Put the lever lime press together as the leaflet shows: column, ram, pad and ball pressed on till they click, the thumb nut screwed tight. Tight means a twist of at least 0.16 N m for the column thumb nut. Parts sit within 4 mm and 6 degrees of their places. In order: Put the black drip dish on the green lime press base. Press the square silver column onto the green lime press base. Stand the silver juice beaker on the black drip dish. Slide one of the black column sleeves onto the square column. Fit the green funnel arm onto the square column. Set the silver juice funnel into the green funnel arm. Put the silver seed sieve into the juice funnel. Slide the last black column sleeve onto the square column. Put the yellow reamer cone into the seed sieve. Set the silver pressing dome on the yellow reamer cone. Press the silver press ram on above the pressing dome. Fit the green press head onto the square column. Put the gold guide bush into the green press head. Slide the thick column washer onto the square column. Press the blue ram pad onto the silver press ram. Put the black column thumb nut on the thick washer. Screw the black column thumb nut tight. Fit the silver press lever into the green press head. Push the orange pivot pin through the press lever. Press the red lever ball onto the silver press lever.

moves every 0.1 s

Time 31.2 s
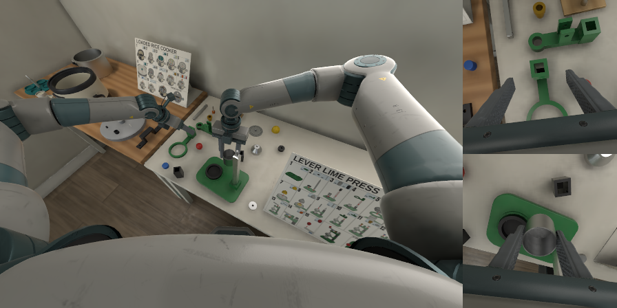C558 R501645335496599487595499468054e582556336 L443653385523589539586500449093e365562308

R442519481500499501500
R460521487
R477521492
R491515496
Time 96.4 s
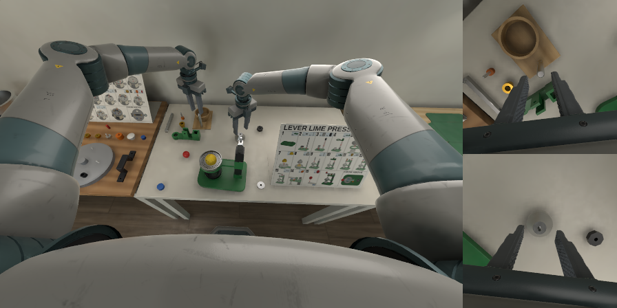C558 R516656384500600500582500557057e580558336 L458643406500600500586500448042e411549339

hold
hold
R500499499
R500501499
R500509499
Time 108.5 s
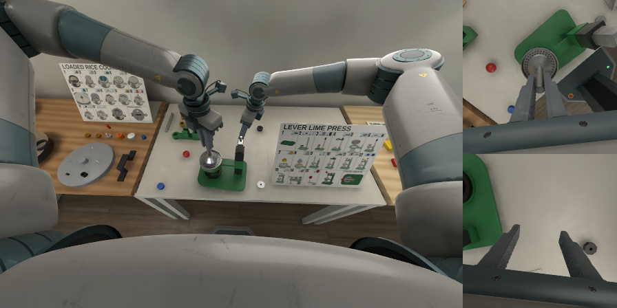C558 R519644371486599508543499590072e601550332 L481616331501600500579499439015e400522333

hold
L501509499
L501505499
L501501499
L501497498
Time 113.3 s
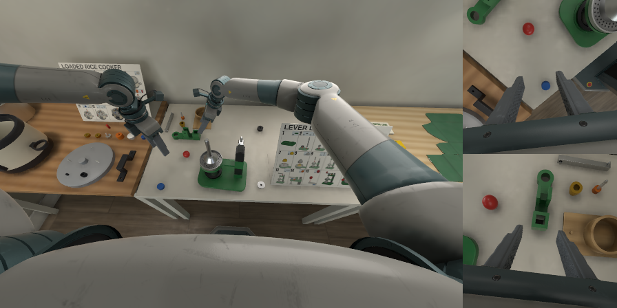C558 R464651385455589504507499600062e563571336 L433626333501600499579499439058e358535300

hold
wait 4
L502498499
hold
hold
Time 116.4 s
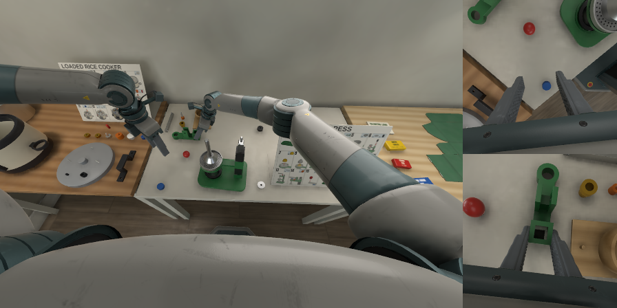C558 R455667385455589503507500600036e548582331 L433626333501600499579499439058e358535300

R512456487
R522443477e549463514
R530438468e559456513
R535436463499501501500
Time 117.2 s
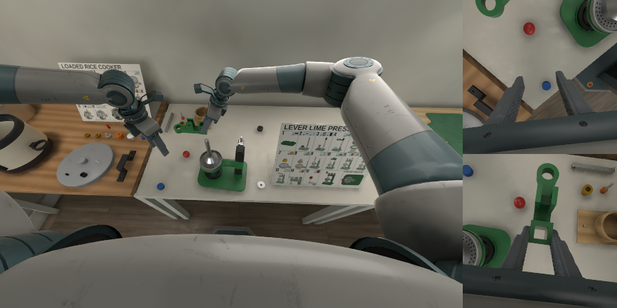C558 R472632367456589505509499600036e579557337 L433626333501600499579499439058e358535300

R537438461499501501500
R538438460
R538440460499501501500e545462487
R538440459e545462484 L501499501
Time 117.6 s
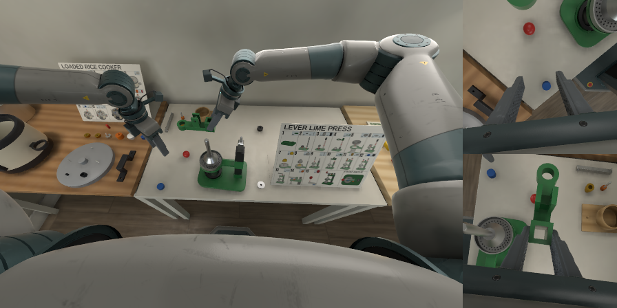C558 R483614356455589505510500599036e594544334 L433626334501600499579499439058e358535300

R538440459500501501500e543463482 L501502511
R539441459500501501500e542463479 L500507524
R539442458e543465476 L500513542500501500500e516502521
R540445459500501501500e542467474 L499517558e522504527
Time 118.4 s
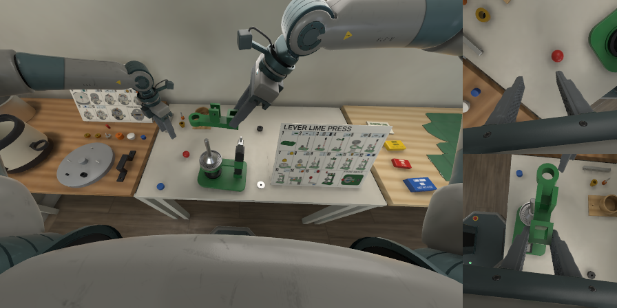C558 R504585333455589506512500599036e619523319 L432635362501600499578499438058e368538313

R524496474 L498524574501502500500
R517511481 L498525573
R510522488 L498527573
R505525493 L498529572502501500500
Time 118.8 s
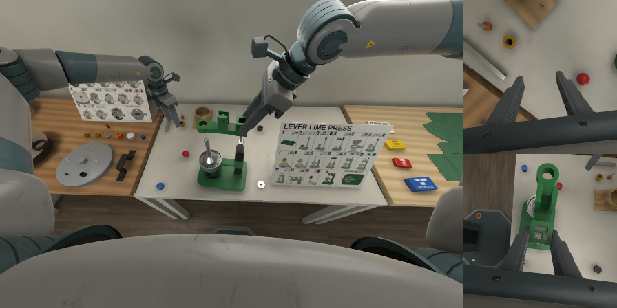C558 R511586326455589506513500599036e625523315 L431643388501600498577498436058e380543324

R502523496 L498532566502502500500
R501520497e500514503 L498532558
R501513498e502508501 L498530542
L499525527
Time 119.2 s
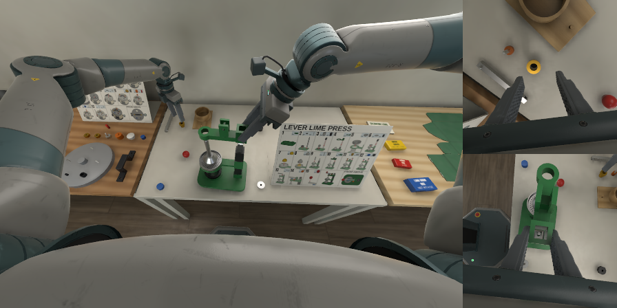C558 R511594326455589505513501599036e626528316 L430654405501600499576498435058e395554332

L499517514
hold
L500502502
hold
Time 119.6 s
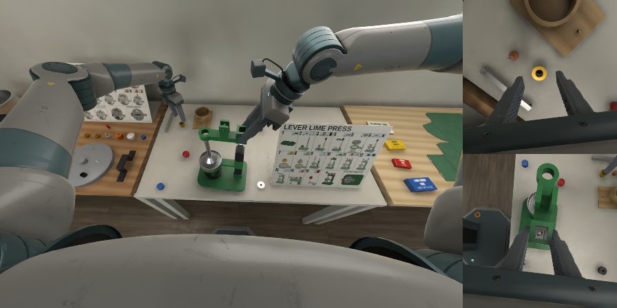C558 R511594326455589505513500599036e626528316 L430657408501600500576499435058e400558334

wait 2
R499502499501501501500
R499505499
R499507498
R499506498
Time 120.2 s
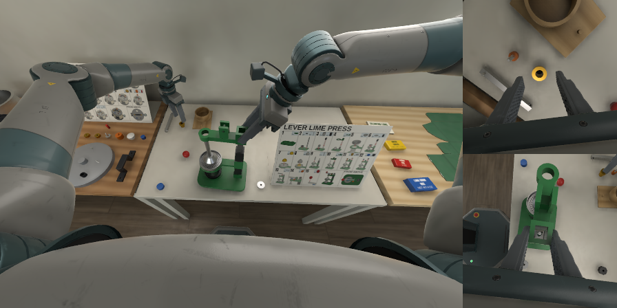C558 R511596326455589506514500599036e626529316 L430657408501600500576499435058e400558334

R499506499
R500505499
R500504499
hold
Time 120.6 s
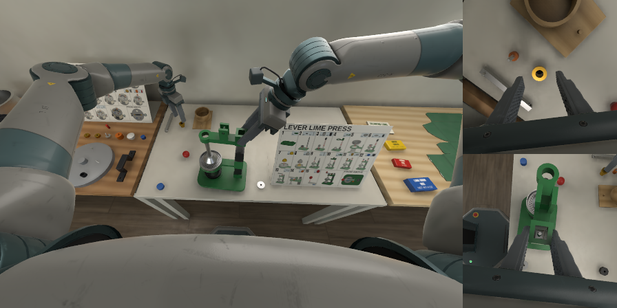C558 R511598326455589506514500599036e625531317 L430657408501600500576499435058e400558334

hold
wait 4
R499498498
hold
hold
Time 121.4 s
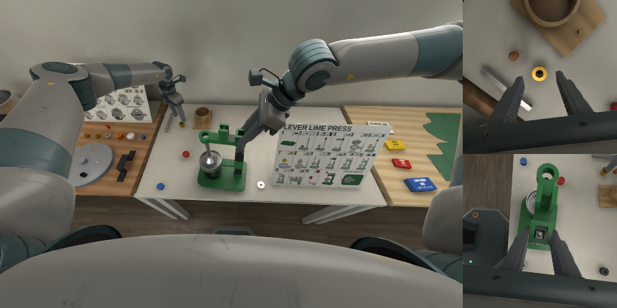C558 R511598326455589506514500599036e625531317 L430657408501600500576499435058e400558334

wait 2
R500504499
R500510499 L500500498
R500516498 L500506498
R499519498 L500514499500500501500
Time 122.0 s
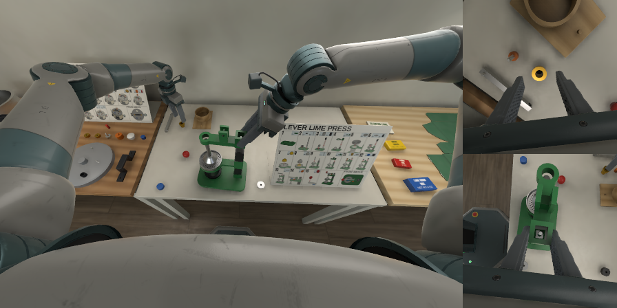C558 R511601326455589506514500599036e625533317 L430658408501600500576499435058e399558334

R499519498 L500522499
R499518498 L499525498
R499515498 L499523498
R499512498 L499519498
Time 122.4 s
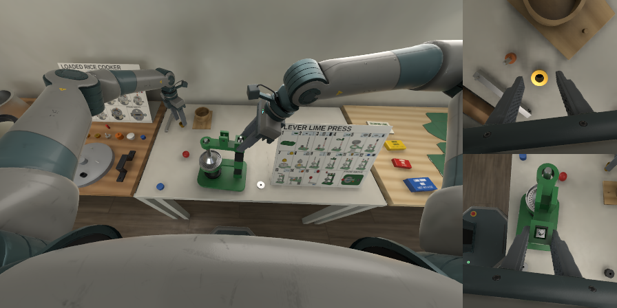C558 R510607326455589506514500599036e625538318 L430665408500600500576500435058e402563334

R499507498 L500512499501501500500
hold
hold
L500500498500500500500
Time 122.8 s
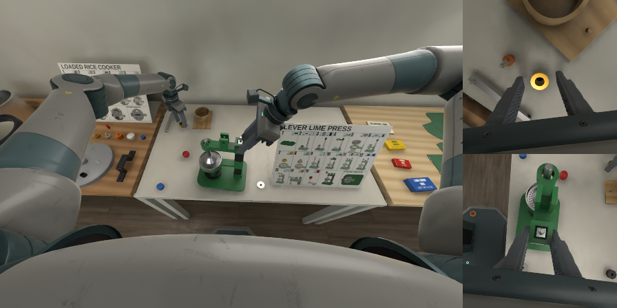C558 R510609326455589506514500599036e625539318 L430668408500600500576500434058e403565334

L500499498
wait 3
L499498499
hold
hold
L499498498
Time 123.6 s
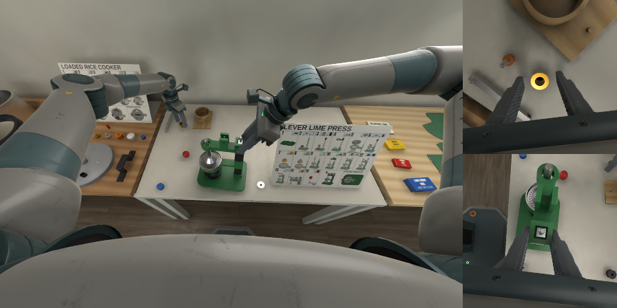C558 R510609326455589506514500599036e625539318 L430668408500600500576500435058e403565334

hold
hold
hold
R499500499500500500526 L500499499500500500460
L500499499500500500460
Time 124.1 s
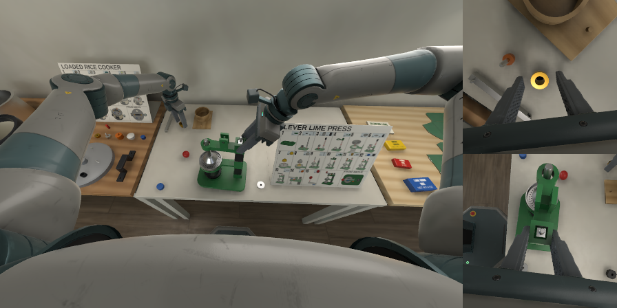C558 R510609326455589506514500599036e625539318 L430668408500600500576500435058e403565334

L500499499500500500460
L500499498500500500490
R501498499 L500497498500500500490
R506490498e507492495 L501487497500500500490
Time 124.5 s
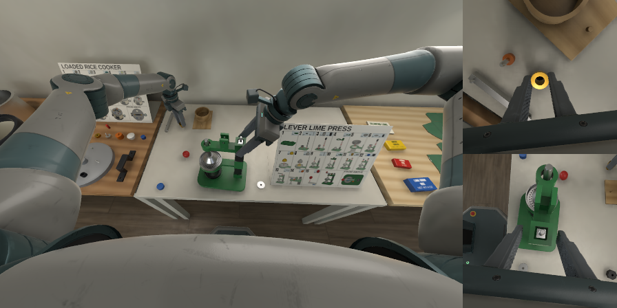C558 R510609326455589506514500599062e625539318 L430668408500600500576500435030e403565334

R511479497e513485490 L503474493
R521468494500498500500e519479482 L511460483
R529465490500496498500e526478477 L519451470
R535487484500491495500e523489479 L526447459500499500500
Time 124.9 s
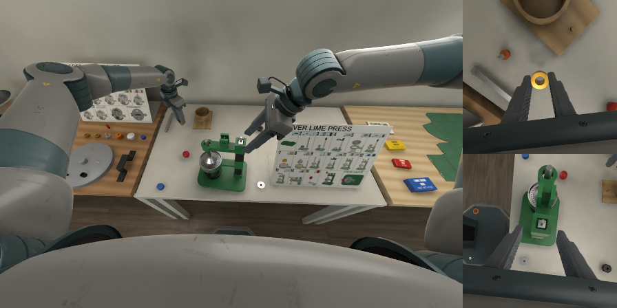C558 R517601324456590505511500599062e630534314 L433657402500600500576500435030e397557333

R536516481500486491500e517502487 L530447453
R532544481500482488500 L532448450e479460489
R527559484500480487500 L532449449499499499500e483462490
R522565487501479486500 L532449449e487464491
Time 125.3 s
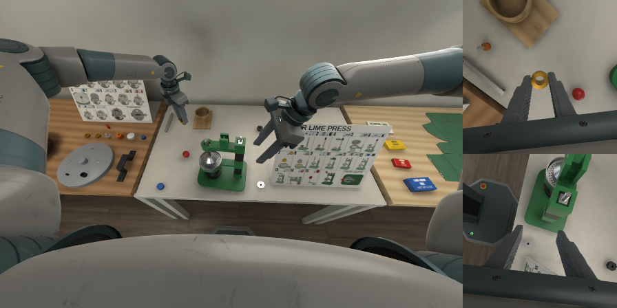C558 R526613319466594498493499600062e633536311 L443641388500600501576501435030e389544329

R519568488502479486500 L533449448499498499500e491466492
R518568490503479486500 L533449448
R516568491504479486500 L533449448
R515568492504479486500 L533449448499499500500
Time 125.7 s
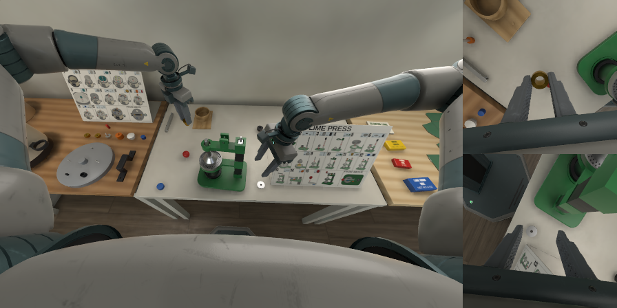C558 R532635316481598495470499595062e627545317 L453625372500600501577500437030e385533326

R514568493505479487500e471533519 L533449449
R513564494506480488500 L533450448498499500500
R512558495506481490500 L534451448e509468498
R510546496505485492500 L534451447499499499500e512466498
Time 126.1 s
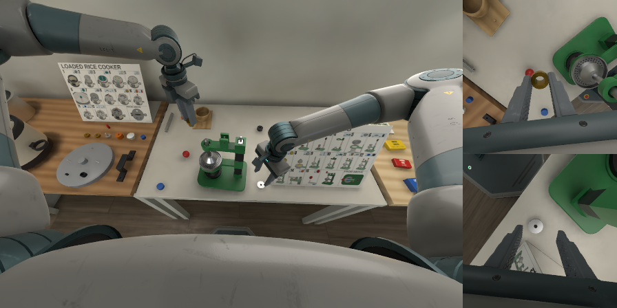C558 R536655315495600497450500587062e619556322 L463610356501600500578500437030e386523325

R507533497504489494500 L535451447499499499500
R504519498 L535452446
L535455446499499500500
L533467448499499500500
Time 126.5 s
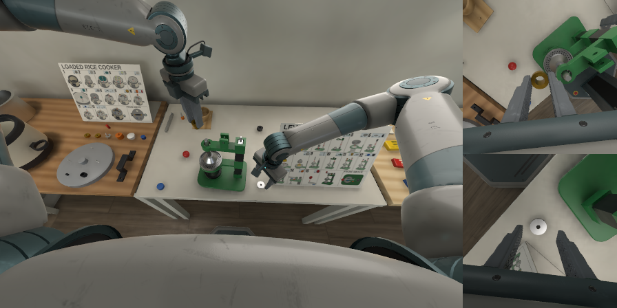C558 R537662315499600500444500583062e615561324 L474596340501600500579499438030e390513324

L531482453
L522499466
L513510480
L505512491
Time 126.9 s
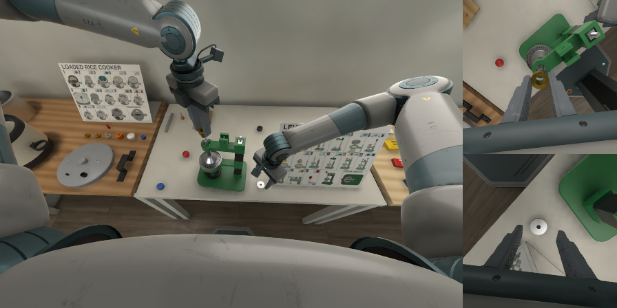C558 R537662315499600500444499583062e615561324 L480595331501600500579499439030e397508326

hold
hold
hold
hold
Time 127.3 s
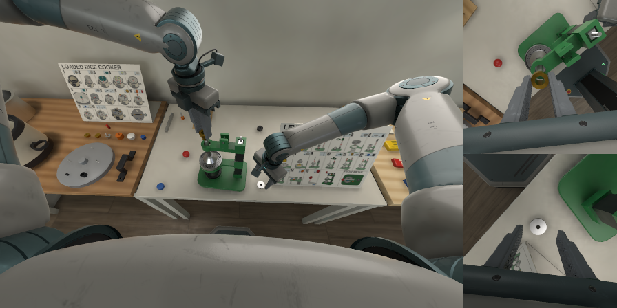C558 R537662315499600500444500583062e615561324 L480597330501600499579499439030e397510327

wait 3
L500500499
L500500500
hold
hold
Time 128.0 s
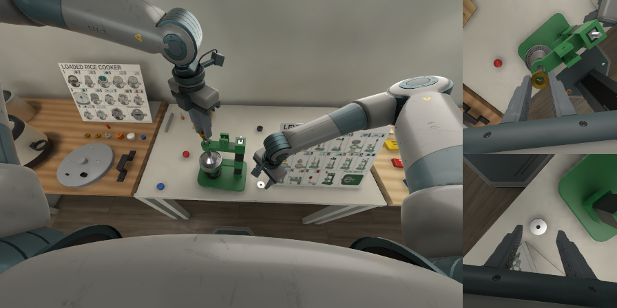C558 R537662315499600500444499583062e615561324 L480597330501600499579499439030e397510327

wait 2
L500503498500499500500
L500506497e501500501
L500508497e502503502
L500508498
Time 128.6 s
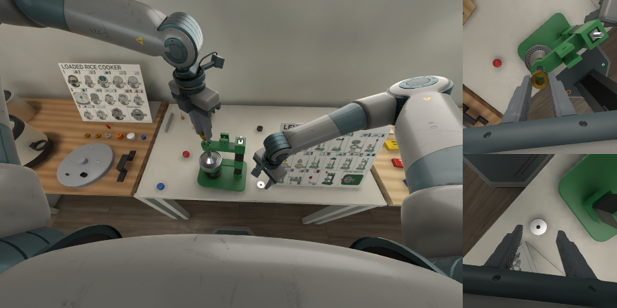C558 R537662315499600500444500583062e615561324 L480599330501600499579498439030e398510327

L500507499
L500506499
L500504499
hold
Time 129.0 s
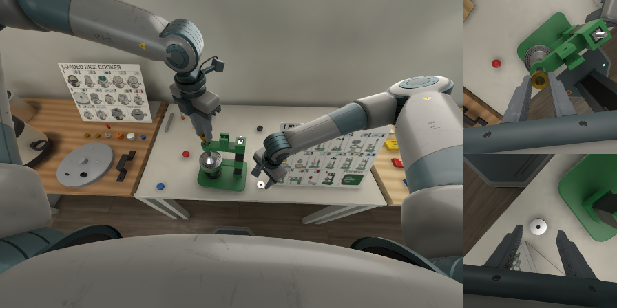C558 R537662315499600500444500583062e615561324 L480601330501600499579499439030e398511327

hold
hold
L501505498
R500501499 L501510498
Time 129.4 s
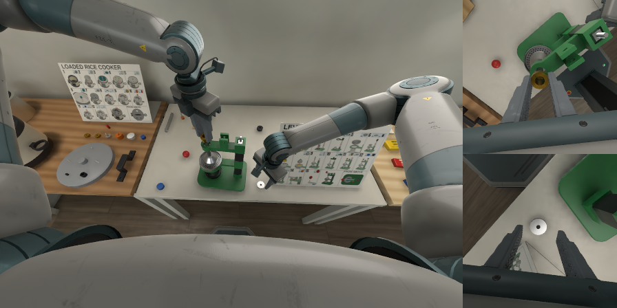C558 R537662315499600500444499583062e615561324 L481602330501600499579499439030e398512328

R501507498500500499500 L501513499
R502515497 L501513499
R501522496 L501512499
R501526497 L501513499
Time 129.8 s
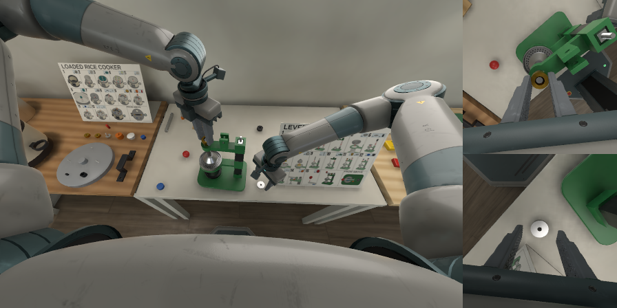C558 R538666314500600500444500583062e615564324 L481606330501600499579499439030e399514329

R500525498 L500513499
R500520499 L500512499
R500513499
L500504499
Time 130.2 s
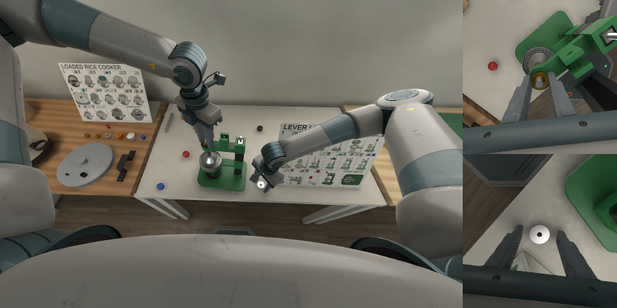C558 R538673314500600500444500583062e614569323 L481610330501600499579499439030e399517330

hold
hold
hold
R501499499500500500460 L500501499500499500515
R500499499500500500460
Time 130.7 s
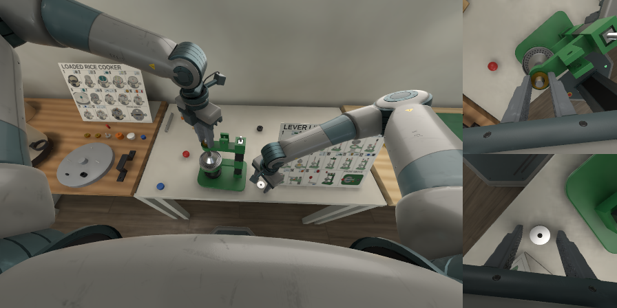C558 R538673314500600500444500583050e614570323 L481610330501600499579498439042e399517330

R500499499500500500460
R500499499501500500490
R500497499501500500490 L500497498
R500486499500500500490 L500489498
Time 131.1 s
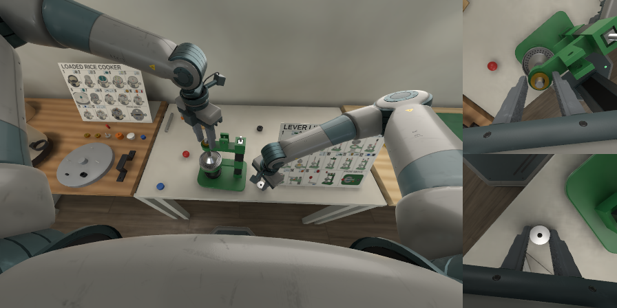C558 R538673314500600500444500583035e614570323 L481610330501600499580498440045e399517330

R500472500e501478504 L498481498e497488495
R499453500500499500500e502464505 L490476496501501500500e488485489
R499438500e503453506 L480476493500502500500e479488485
R498427499 L468483490500505500500e466493479
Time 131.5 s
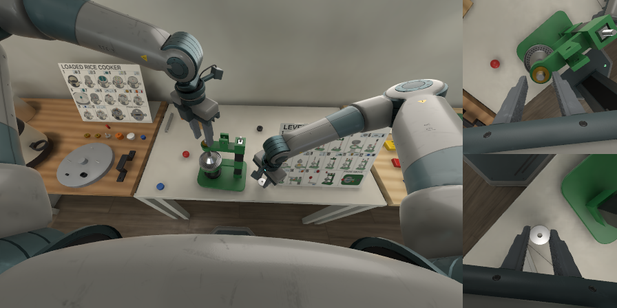C558 R537662314500600500443499582035e615561324 L479604329501600500579499439045e396513327

R497422499500499499500 L458492487500507500500
R497421499 L449504484500510500500
R497421500499498499500e503440497 L444515483500511500500
R496421500499498500500e502439494 L442526482500512501500
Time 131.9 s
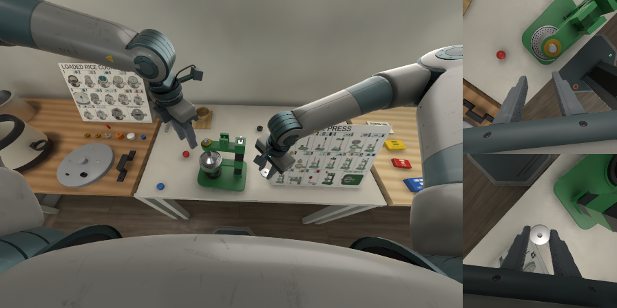C558 R537640314500600501443499582035e616543324 L467603326502600500575499433045e381515319

R494421501e500440492 L443535482500513501500
R492421502500498500500e498441490 L447543483500513501500
R489422504e495445490 L451549483500513501500
R483423506e491447491 L454553484500513501500
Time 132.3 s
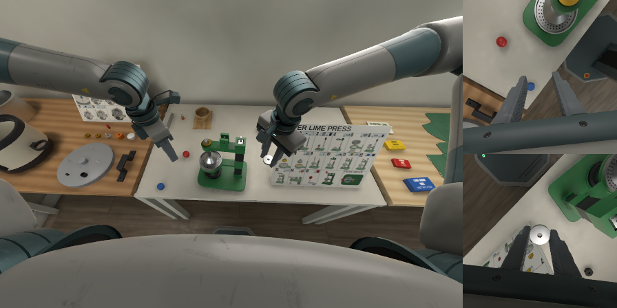C558 R535613316500600501441500581035e616524322 L447616320501600499563499423045e366526309

R477426509500499500500e483452494 L457556486501513501500
R466435513499498500500e471459501 L460559487501514501500
R456447517e459467508 L463560488501514501500
R448469521 L465561488500513500500e478543472
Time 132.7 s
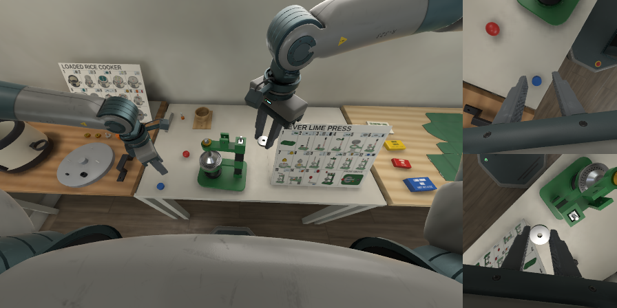C558 R525591320500600500440500580035e609510321 L434635317501600500551500414045e356538300

R447491521500499500500 L466561489500513500500
R460509516 L468559489500512500500e482541471
R476517509 L471553490501511501500e485535474
R491515504 L478542491501509501500
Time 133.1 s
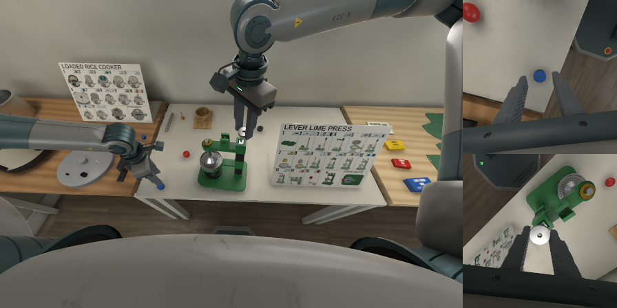C558 R512591325501600499439501579035e596509326 L425654314501600499539499408045e351551290

R499508500501500501500 L485529493501507501500
R501503499 L492517496
hold
hold
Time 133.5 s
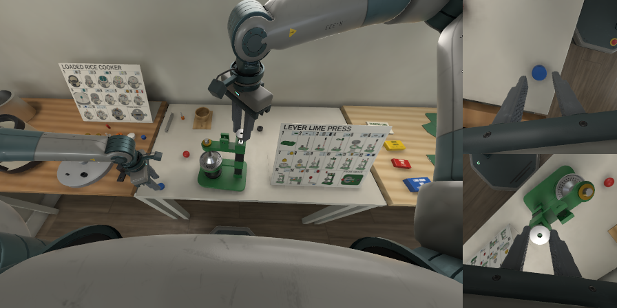C558 R511593326500600500439500579035e594510328 L420662312500600500534500406045e349556287

hold
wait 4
R502499499
L502498499
hold
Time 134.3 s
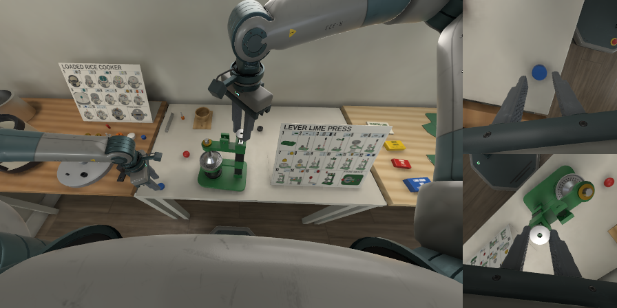C558 R511593326500600500439500579035e595510327 L420662312500600500534500406045e349556287

hold
L501499499
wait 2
R501503499
R501506499
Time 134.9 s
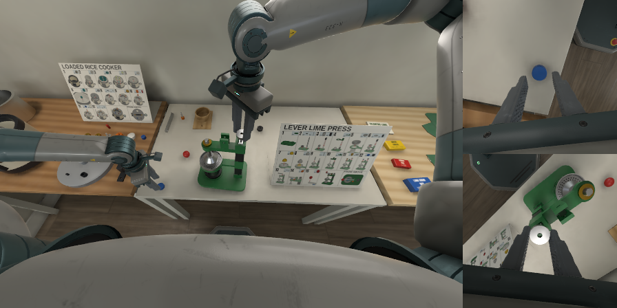C558 R511594326500600500439500579035e595511327 L420662312500600500534500406045e349556287

R501508499500500501500
R501508499
R501508499
R502507499
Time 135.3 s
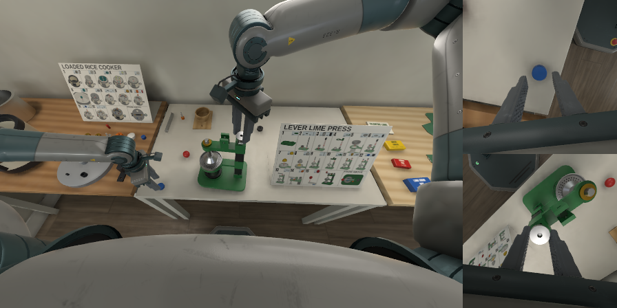C558 R511596326499600500439500579035e595513328 L420662312500600500534500406045e349556287

hold
R501502499
hold
hold
hold
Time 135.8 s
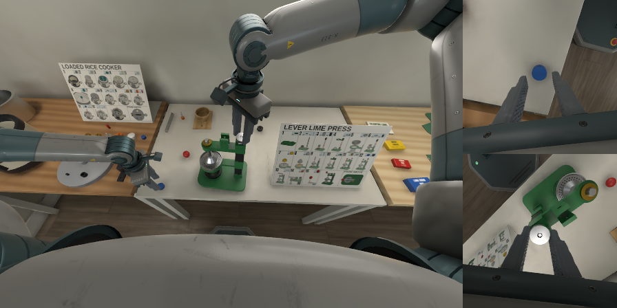C558 R511598326499600500439500579035e595514328 L420662312500600500534500406045e349556287

R501505499 L501507499500500500513
R501511499 L501515500
R501514498 L501522500
R501513499 L501525500
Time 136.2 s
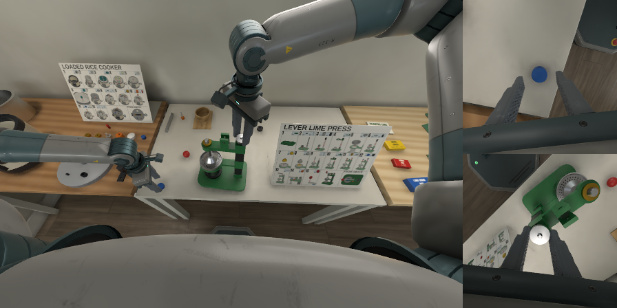C558 R511600326499600500439500579035e595515329 L420666313500600500534500406058e350557289

L501524499
L501520499
L501512499
hold
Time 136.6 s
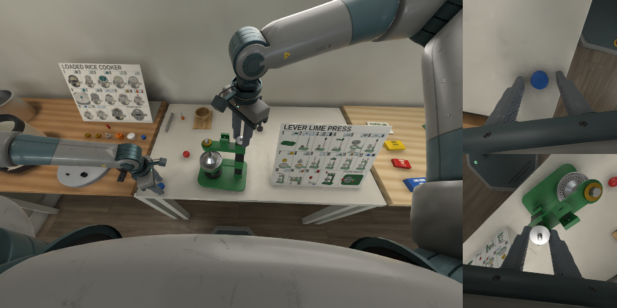C558 R511602326500600500439500579035e594516330 L420673313500600500534500406058e351561290

hold
hold
hold
R501502499500500500524 L501499499501500500460
L501499499500500500460
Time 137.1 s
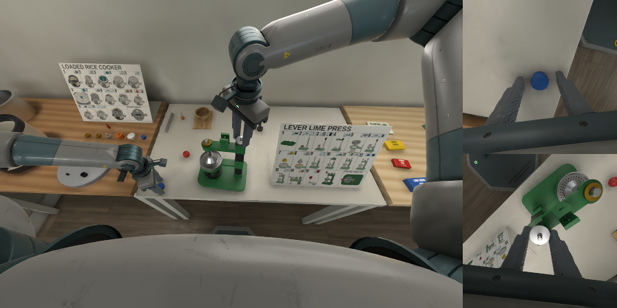C558 R511602326500600500439500579035e594516330 L420673313500600500534500406058e351561291

R501501499 L501499499500500500460
L501499499500500500490
R501492499 L501493499500500500490e500494502
R502480499 L502482500500500500490
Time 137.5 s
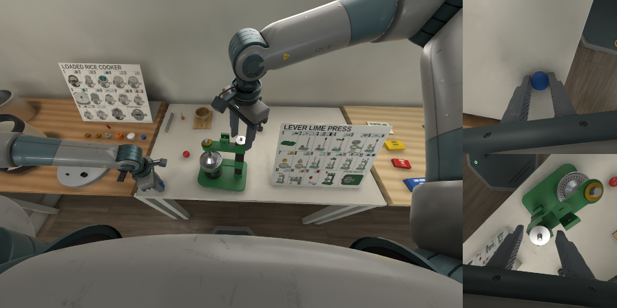C558 R511603326500600500439500579059e594517330 L420673312500600500534500406031e351561290

R507474511500499500500 L506467501500502500500
R516477530500496500500e517494492 L513453503500504500500
R524488548500494500500e522505494 L521442504500506500500
R530500560500491500500e523514496 L527437507500508500500
